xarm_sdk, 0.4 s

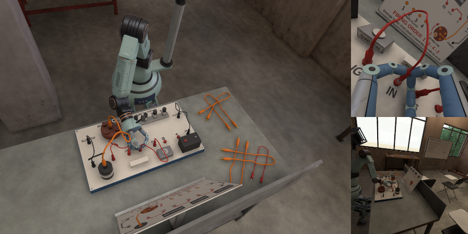R 490 -198 71, 93 9 -36, 14 -98 11, 8, tips 0 -15 133, 8 7 131, -7 8 131. Base. Camera 1019 -379 1047, -52 33 -79, 43 90 10
arm.set_servo_cartesian([489.9, -197.7, 70.7, 162.6, -68.1, 24.1])
arm.set_gripper_position(46)
arm.move_thumb(0.0, -14.5, 132.7)
arm.move_index(8.1, 7.2, 131.0)
arm.move_middle(-6.7, 7.7, 131.1)
base.move(0.0, 0.0, 0.0)

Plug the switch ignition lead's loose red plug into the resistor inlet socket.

arm.set_servo_cartesian([481.4, -197.9, 68.8, 164.4, -66.0, 22.4])
arm.set_gripper_position(0)
arm.move_thumb(0.0, -8.6, 129.7)
arm.move_index(4.6, 2.6, 127.5)
arm.move_middle(-5.1, 1.6, 127.9)
base.move(-0.1, -0.1, 0.0)
